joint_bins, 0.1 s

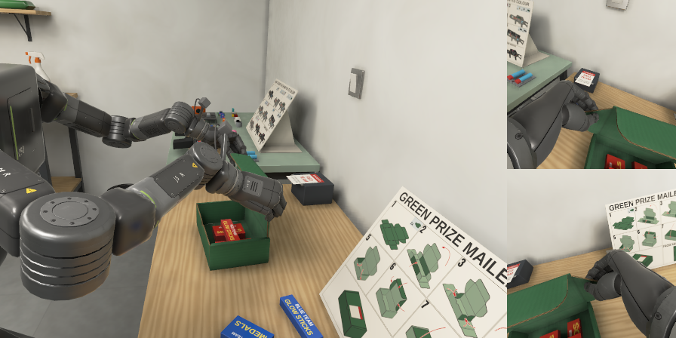R joints 75 48 -80 106 28 -56 123, 602 -140 966, 41 59 -69, 83 -55 3, 0, tips 15 38 124, 20 51 124, 3 52 126, -12 54 122, -28 49 109. L joints 51 39 -47 108 23 -67 103, 598 140 968, 43 -58 -69, -82 -57 -4, 0, tips 15 -39 124, 21 -51 124, 4 -53 126, -13 -57 122, -28 -50 109. Torso joints 282. Base. Camera 354 -852 1325, 26 90 -35, 97 -26 4

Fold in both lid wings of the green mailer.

126 122 129 133 119 108 141 0 128 128 128 128 128 128 128 128 128 128 128 128 128 128 128 126 122 127 132 114 113 140 1 128 129 128 128 128 128 128 128 128 128 128 128 128 128 128 128 128 128 128
